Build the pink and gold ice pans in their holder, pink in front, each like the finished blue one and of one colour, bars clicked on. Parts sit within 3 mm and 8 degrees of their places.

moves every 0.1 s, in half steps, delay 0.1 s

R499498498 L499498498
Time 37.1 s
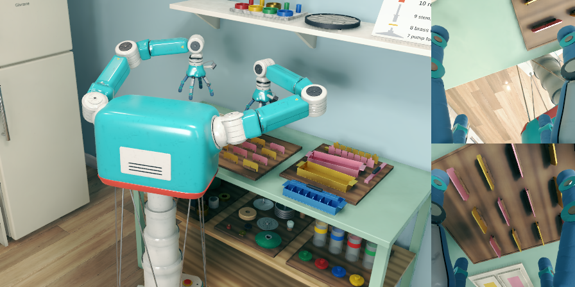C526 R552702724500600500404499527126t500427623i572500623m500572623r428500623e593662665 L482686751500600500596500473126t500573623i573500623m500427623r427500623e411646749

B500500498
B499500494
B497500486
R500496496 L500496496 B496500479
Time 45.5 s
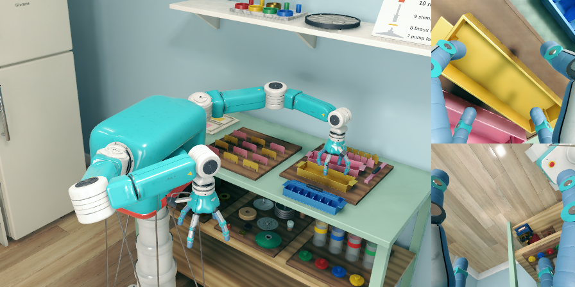C526 R495702523500600500546499589126t500427623i572500623m500572623r428500623e428662495 L619731666500600500436500423097t500555623i555500623m500445623r445500623e564675712

hold
hold
L498494501
hold
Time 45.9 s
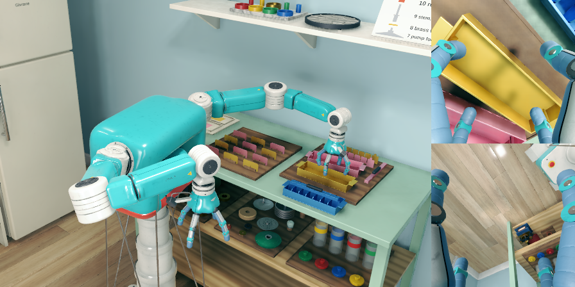C526 R495702523500600500546499589126t500427623i572500623m500572623r428500623e428662495 L619731666500600500436500423097t500555623i555500623m500445623r445500623e564675712

L497494499
hold
L498496501
L498500504
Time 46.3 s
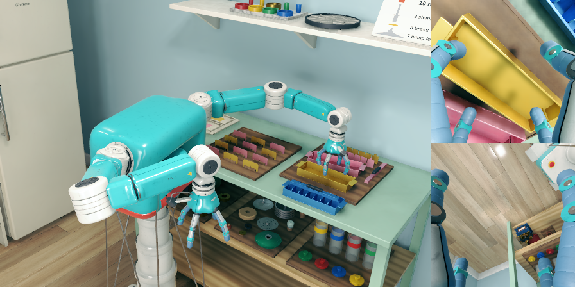C526 R495702523500600500546499589126t500427623i572500623m500572623r428500623e429662495 L619731666500600500436500423097t500555623i555500623m500445623r445500623e564674712

L495510515
L493522527
L492528533
L492528533500498500500
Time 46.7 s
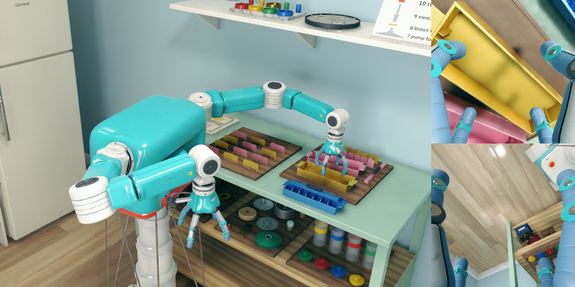C526 R495702523500600500546499589126t500427623i572500623m500572623r428500623e429662495 L618735671500600500436500423097t500555623i555500623m500445623r445500623e562676717

L492530533
L493530532
L493528520
L498524508
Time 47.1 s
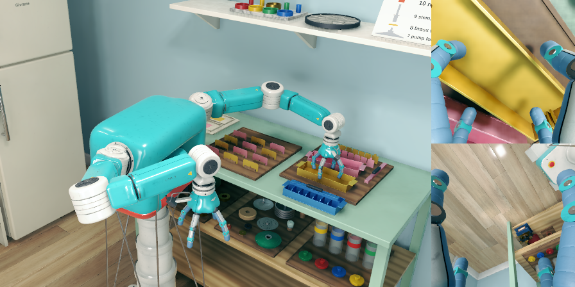C526 R495702523500600500546499589126t500427623i572500623m500572623r428500623e429662495 L617742676500600500436500423097t500555623i555500623m500445623r445500623e561678721

L500516500
L500508500
L498502501
hold
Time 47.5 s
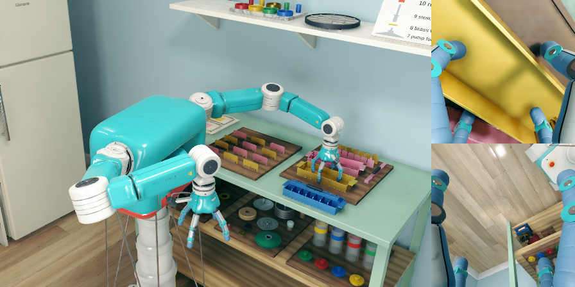C526 R495702523500600500546499589126t500427623i572500623m500572623r428500623e429662495 L617745676500600500436500423097t500555623i555500623m500445623r445500623e561680721

hold
hold
Lt500489500i491500500m500509500r509500500
Lt500485500i487500500m500513500r513500500
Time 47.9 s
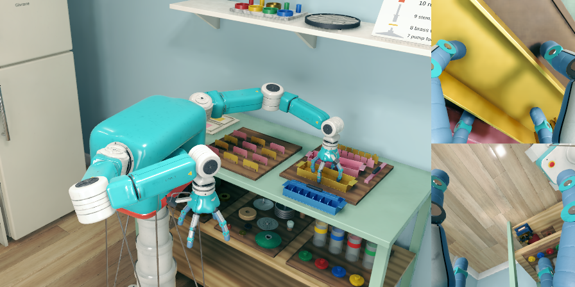C526 R495702523500600500546499589126t500427623i572500623m500572623r428500623e429662495 L617745676500600500436500423094t500553623i554500623m500446623r446500623e561680721

Li487500500m500513500r513500500
Lt500505500i488500500m500512500r512500500
Li488500500m500500501r512500500
Lt500500499i494500500m500507500r506500500
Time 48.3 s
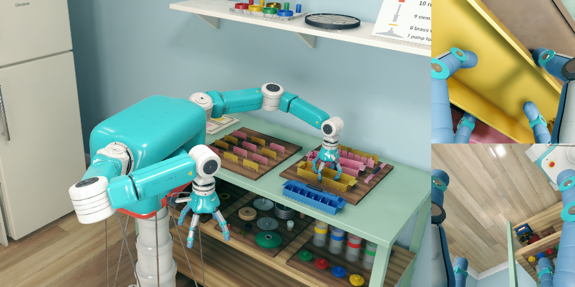C526 R495702523500600500546499589126t500427623i572500623m500572623r428500623e429662495 L617745676500600500436500423082t500551623i539500623m500455623r461500623e561680721

Lt500484499i480500495m500522496r520500495
Lt500469494i466500485m500541486r534500485
L498484501t500467492i465500482m500544482r535500482
L498464501t500465490i475500486m500546480r525500486
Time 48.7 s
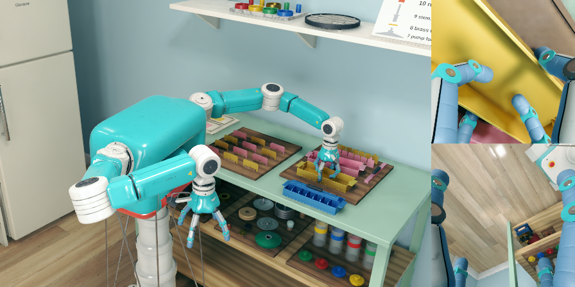C526 R495702523500600500546499589126t500427623i572500623m500572623r428500623e429662495 L617744677500600500436500423077t500548623i510500613m500457623r490500613e561679721

L498442501t500465490i491500497r509500497
L497428502500498500500i498500502r502500502
L488430514500490500500i497500501r503500501
L475440536500480500500i496500498r504500498e476464542
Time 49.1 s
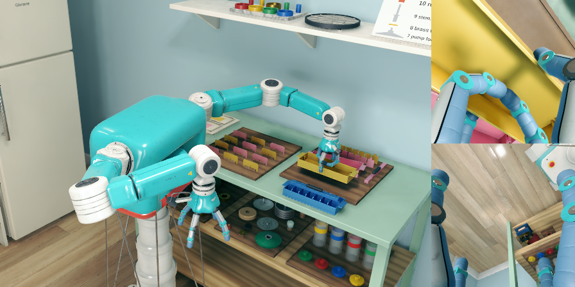C526 R495703523500600500546499589126t500427623i572500623m500572623r428500623e429662495 L616731678500600500439500421077t500547623i505500613m500457623r495500613e560674723

L463460555500472500500e468466556
L456480563500466500500
L453492565500464500500
L453496565498464501500
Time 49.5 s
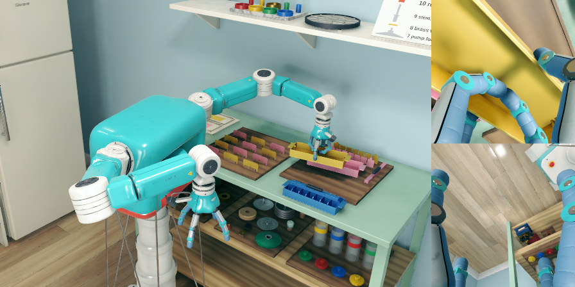C526 R495702523500600500546499589126t500427623i572500623m500572623r428500623e429662495 L607726691500600500460501408077t500547623i505500612m500457623r495500612e551668737

L454496567498464501500
L452496568500464500500
L451496566500464500500
L453496565500464500500
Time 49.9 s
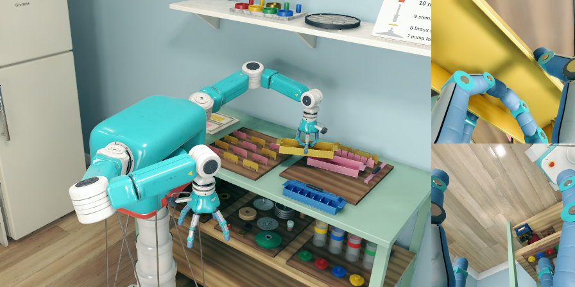C526 R495702523500600500546499589126t500427623i572500623m500572623r428500623e429662495 L597726705501600500486500401077t500547623i505500612m500457623r495500612e540664749

L454496567501464502500
L454498567501464502500
L454498567500464500500
L454496567500464500500
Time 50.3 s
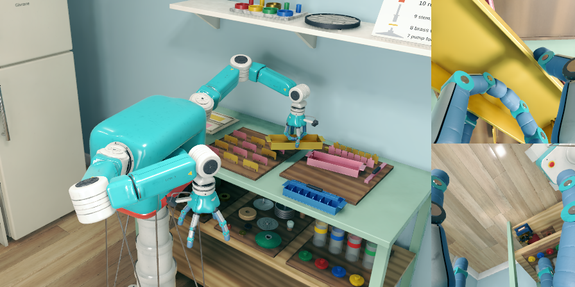C526 R495702523500600500546499589126t500427623i572500623m500572623r428500623e429662495 L588727718500600500511500401077t500547623i505500612m500457623r495500612e530660756

L453494565500464500500
L453496565500464500500
L454498567500464500500e437484519
L454496567501464502500
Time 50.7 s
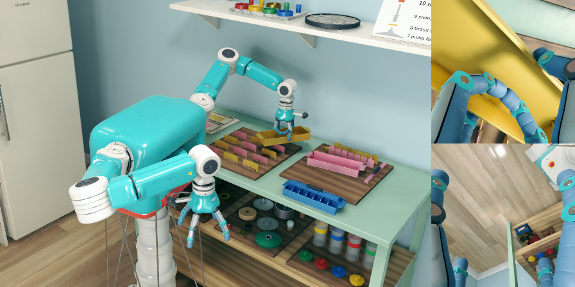C526 R495702523500600500546499589126t500427623i572500623m500572623r428500623e429662495 L577727733500600500538500407077t500547623i505500612m500457623r495500612e516655761

L453496565500464500500
L454496567500464500500
L454496567500464500500
L454496567501464502500
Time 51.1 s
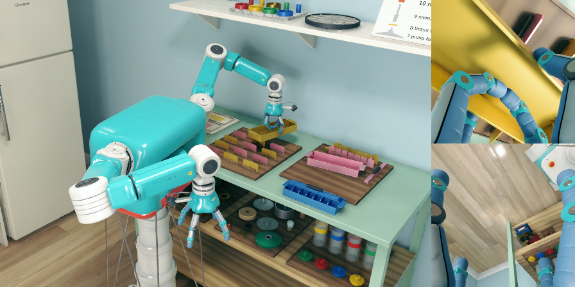C526 R495702523500600500546499589126t500427623i572500623m500572623r428500623e429662495 L567726747500600500562500421077t500547623i505500612m500457623r495500612e502651764

L453496565503464501500
L453498565502464499500e449492500
L454496567500464500500
L454496567500464500500
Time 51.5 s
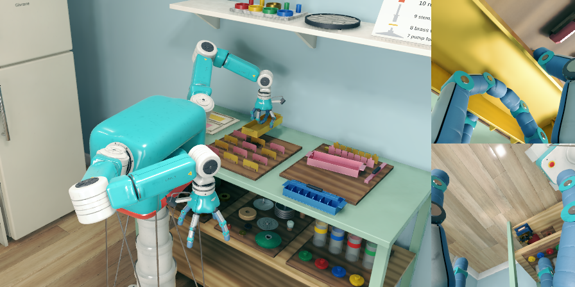C526 R495702523500600500546499589126t500427623i572500623m500572623r428500623e429662495 L556726763500600500583500444077t500547623i505500612m500457623r495500612e488648764

L454496567500464500500
L453496565500464500500
L453498565500464500500
L454498567500464500500e493468481
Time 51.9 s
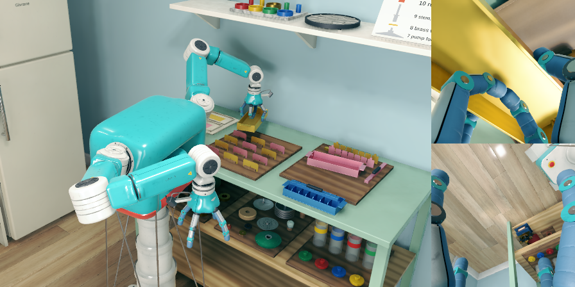C526 R495702523500600500546499589126t500427623i572500623m500572623r428500623e429662495 L547726776500600500594500466077t500547623i505500612m500457623r495500612e482646762

L454498567501464502500e517448469
L454496567503464501500e521456473
L456496566502464499500e511478487
L452496568500464500500
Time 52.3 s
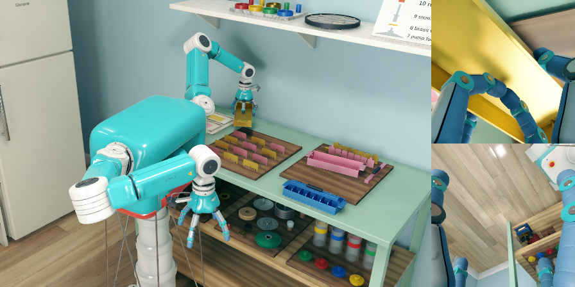C526 R495702523500600500546499589126t500427623i572500623m500572623r428500623e429662495 L536726792500600500600500497077t500547623i505500612m500457623r495500612e483637757

L451498566500464500500
L455498564500464500500
L455496564500464500500e514506503
L453496565501464502500e527504502
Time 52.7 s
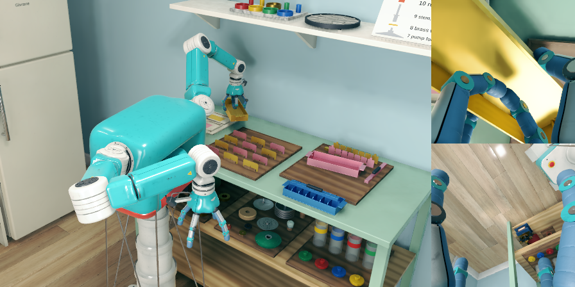C526 R495702523500600500546499589126t500427623i572500623m500572623r428500623e429662495 L525726807500600500597500524077t500547623i505500612m500457623r495500612e484639758

L454496567503464501500e526510508
L456498566502464499500e518520515
L454498567500464500500
R498498501 L454496567500464500500
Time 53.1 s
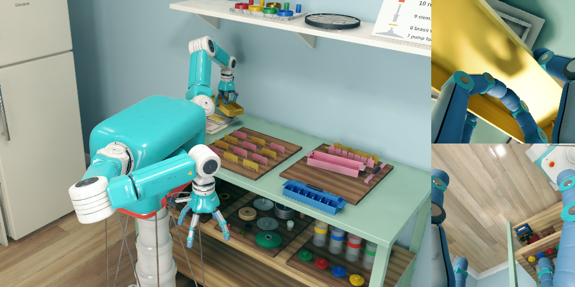C526 R495702523501600500546499589126t500427623i572500623m500572623r428500623e429662495 L515726821500600500586500550077t500547623i505500612m500457623r495500612e489643761

L457496561503468501500
L463498555503470501500e504546523
L467498550500474500500e488560526
L472506542500478500500e471570526
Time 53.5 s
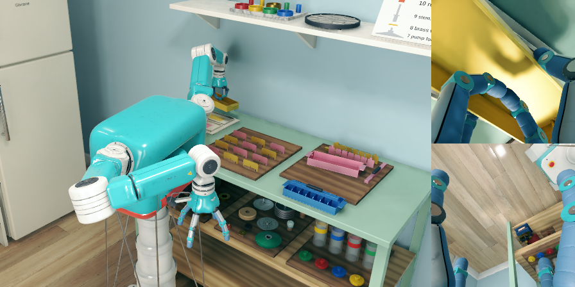C526 R495702523500600501546499589126t500427623i572500623m500572623r428500623e429662495 L507727834500600500573500569077t500547623i505500612m500457623r495500612e489654766

L475520536502482499500e469574523
L479528531502484499500e483580519
L486534523501488502500e499574514
L491542512501492502500e505556509
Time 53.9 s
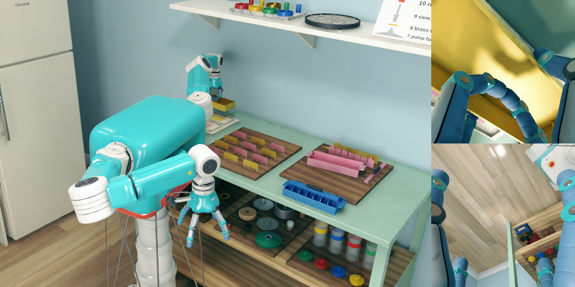C526 R495702523501600500546499589126t500427623i572500623m500572623r428500623e429662495 L502733840500600500564500577077t500547623i505500612m500457623r495500612e485670770

L498536504e505536504
L498518501e501516502
hold
hold
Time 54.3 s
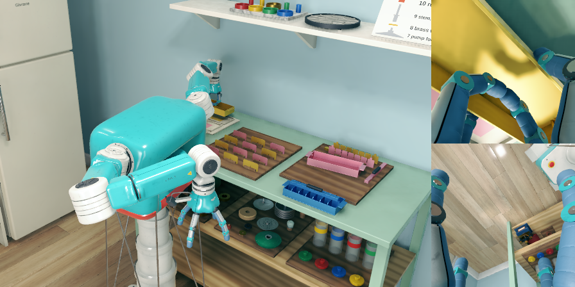C526 R495702523501600500546499589126t500427623i572500623m500572623r428500623e429662495 L501738841499600501562500578077t500547623i505500612m500457623r495500612e485675771

hold
hold
L501502483492500507500
L499508468486500515500
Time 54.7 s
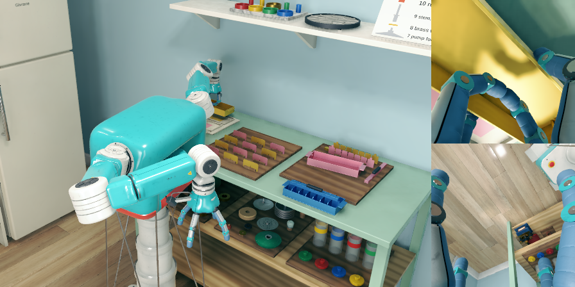C526 R495702523501600500546499589126t500427623i572500623m500572623r428500623e429662495 L501739840499600500562501578077t500547623i505500612m500457623r495500612e485675771

L499510468489498516500e497500502
L500508477493498511500e491504501
L498510489496500505500
L501516497
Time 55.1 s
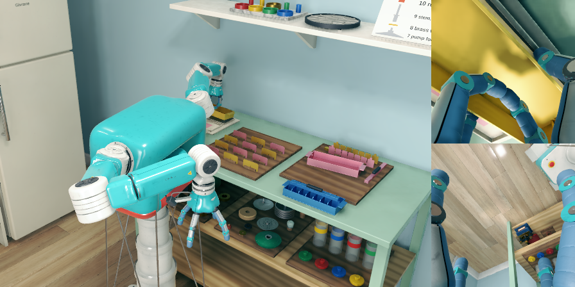C526 R495702523501600500546499589126t500427623i572500623m500572623r428500623e429662495 L501741834489599492561513578077t500547623i505500612m500457623r495500612e485675771

L507510500
L513504502502500499500
L506504499506500494500
L501508497511500487500
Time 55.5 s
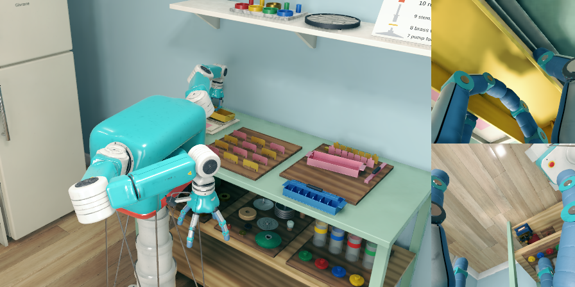C526 R495702523500600500546499589126t500427623i572500623m500572623r428500623e429662495 L502744834490599494562511578077t500546623i505500612m500456623r495500612e484676771

L498510497511500484500e455462494
L495510496508500486500e478460494
L495508499503500489500e492482498
L496504500499500494500
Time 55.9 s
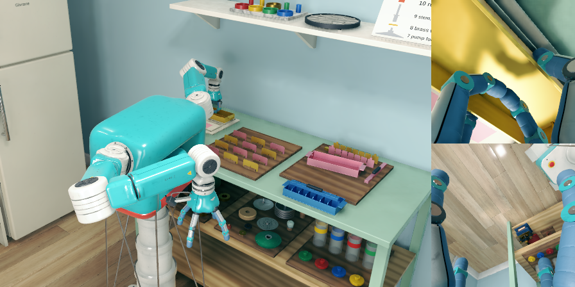C526 R495702523500600500546499589126t500427623i572500623m500572623r428500623e429662495 L502747834500600499563500578077t500546623i505500612m500456623r495500612e478670770

hold
hold
hold
L497502499t500474494i497500498m500537488r503500498
